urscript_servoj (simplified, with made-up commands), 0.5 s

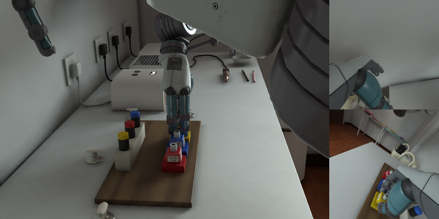R joints 78 84 -64 133 91 -43 -28, 492 -257 53, 3 3 -100, 37 93 4, 26, tips 22 33 153, 34 79 155, 9 80 154. L joints 116 24 -66 97 51 -97 62, 819 -22 310, 0 0 -100, -100 0 0, 119, tips 22 14 152, 30 -130 154, 6 -130 154. Torso joints 353. Camera 702 543 408, -20 -91 -35, -97 23 -4
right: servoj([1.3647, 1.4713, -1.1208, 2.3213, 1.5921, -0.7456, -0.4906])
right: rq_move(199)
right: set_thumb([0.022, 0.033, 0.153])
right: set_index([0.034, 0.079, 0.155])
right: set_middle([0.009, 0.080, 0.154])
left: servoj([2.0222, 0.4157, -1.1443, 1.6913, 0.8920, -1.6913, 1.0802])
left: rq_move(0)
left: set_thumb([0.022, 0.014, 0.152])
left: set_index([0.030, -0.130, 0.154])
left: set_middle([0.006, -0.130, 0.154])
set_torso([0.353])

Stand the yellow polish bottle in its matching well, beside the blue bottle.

right: servoj([1.3904, 1.4743, -1.0891, 2.3290, 1.6389, -0.7908, -0.5024])
right: rq_move(184)
right: set_thumb([0.022, 0.029, 0.153])
right: set_index([0.034, 0.084, 0.155])
right: set_middle([0.009, 0.084, 0.155])
